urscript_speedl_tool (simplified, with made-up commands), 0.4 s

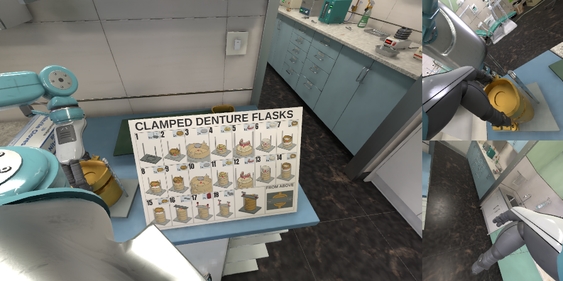R 489 89 -227, 0 100 0, 64 0 77, 96, tips 15 -12 123, 21 106 124, 4 106 125. L -324 394 286, 0 100 0, -38 0 92, 86, tips 16 3 125, 24 -96 125, 6 -99 125. Base. Head 40 44. Camera 524, 0 70 72, 100 0 0

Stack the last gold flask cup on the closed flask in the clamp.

right: speedl(in_tool([0.000, 0.000, 0.000, 0.00, 0.00, 0.00]), a=5)
right: rq_move(0)
right: set_thumb([0.000, 0.000, 0.000])
right: set_index([0.000, 0.000, 0.000])
right: set_middle([0.000, 0.000, 0.000])
left: speedl(in_tool([-0.005, -0.003, 0.005, 0.00, 0.00, 0.00]), a=5)
left: rq_move(67)
left: set_thumb([0.000, 0.000, 0.000])
left: set_index([-0.002, 0.002, 0.000])
left: set_middle([0.003, 0.002, 0.001])
set_base([0.000, 0.000, 0.000])
set_head([0.00, 0.00])
